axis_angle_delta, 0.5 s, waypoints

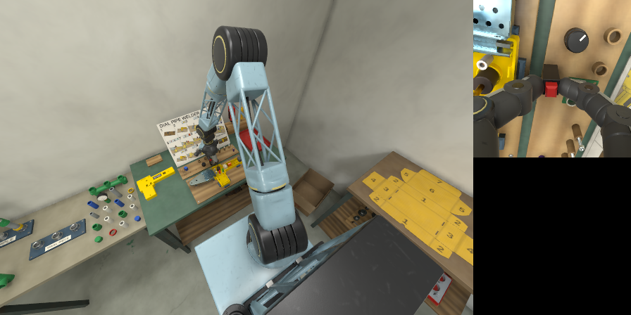R 661 -24 49, 7 1 -100, 98 19 7, 13, tips 0 -21 175, 30 111 168, 0 16 177, -30 114 165. Base. Camera 6 164 876, 55 -32 -77, -51 -86 0

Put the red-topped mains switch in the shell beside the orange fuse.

position: -0.1 0.0 1.7; gripper: 0.0; thumb: 0.0 0.8 -0.3; index: 0.0 -1.1 0.7; middle: 0.0 -1.3 -0.5; ring: 0.0 -1.5 0.9
